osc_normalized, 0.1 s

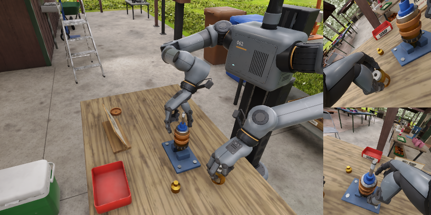R 579 75 132, 5 34 -94, 96 -28 -5, 45, tips 17 4 124, 27 87 125, 6 44 75, -13 40 67. L 548 269 66, -1 0 -100, -100 8 1, 38, tips 16 -20 123, 26 -75 125, 6 -74 124, -14 -42 56. Base. Camera 947 520 625, -45 -68 -58, -84 54 1

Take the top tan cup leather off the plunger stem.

[0.006, 0.032, -0.001, 0.000, 0.000, 0.000, 0.15, 0.001, 0.019, 0.004, -0.001, -0.019, 0.003, 0.000, 0.000, 0.000, 0.000, 0.000, 0.000, 0.000, 0.000, 0.000, 0.000, 0.000, 0.000, 0.52, -0.003, 0.006, 0.003, 0.000, -0.007, 0.001, 0.000, 0.000, 0.000, 0.000, 0.000, 0.000, 0.000, 0.000, 0.000]
